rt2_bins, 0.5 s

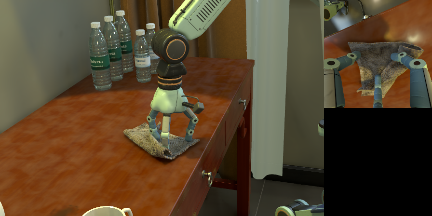R 112 552 17, 2 6 -100, 9 99 6, 75, tips 0 -52 145, 36 21 146, -37 21 146. Camera -800 961 537, 84 -37 -39, -42 -91 -6

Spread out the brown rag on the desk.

0 128 137 128 125 130 128 55 128 123 128 136 133 128 116 135 127
